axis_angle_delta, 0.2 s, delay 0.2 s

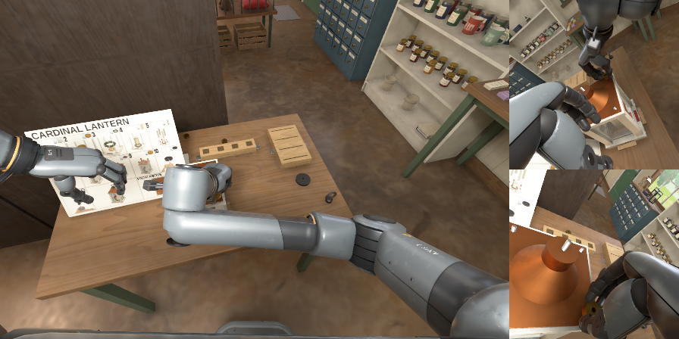R 449 110 1067, 0 0 -100, 96 -27 0, 16, tips 17 29 124, 25 60 124, 6 62 124, -14 42 57. L 385 329 1168, -1 1 -100, -50 87 1, 45, tips 17 -16 123, 26 -77 125, 6 -77 125, -13 -40 66. Base. Head 1 53. Camera 124 2 1599, 60 1 -80, 2 -100 0

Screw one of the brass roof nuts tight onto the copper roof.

right position: -0.1 -0.1 0.6; rotation: 0.00 0.03 1.00 15.7; gripper: 1.9; thumb: -0.1 -0.3 0.0; index: 0.0 0.1 0.0; middle: 0.0 0.2 0.0; ring: 0.0 0.0 0.0
left position: 0.0 0.0 0.0; thumb: 0.0 0.0 0.0; index: 0.1 0.0 0.0; middle: 0.0 0.0 0.0; ring: 0.0 0.0 0.0
base: 0.0 0.0 0.0
